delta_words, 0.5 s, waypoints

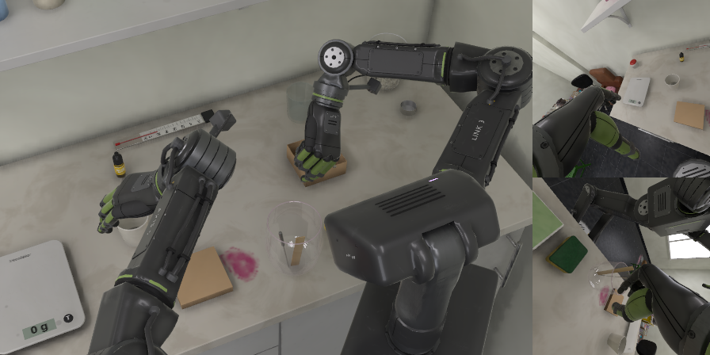R 64 1066 953, -52 85 -4, 26 12 -96, 9, tips 15 30 124, 16 64 126, 7 44 74, -10 40 66, -21 39 59. L -173 874 670, 0 100 0, 93 0 -36, 96, tips 15 12 123, 21 -106 124, 4 -106 125, -13 -107 122, -28 -104 102. Camera 2148, -1 75 66, 100 1 0

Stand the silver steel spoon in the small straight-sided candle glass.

R right 15 down 12 away 60 tipaway 13 cw 32 tipright 5 close 1t500500500i500500500r500500500l500500500 L tipaway 0
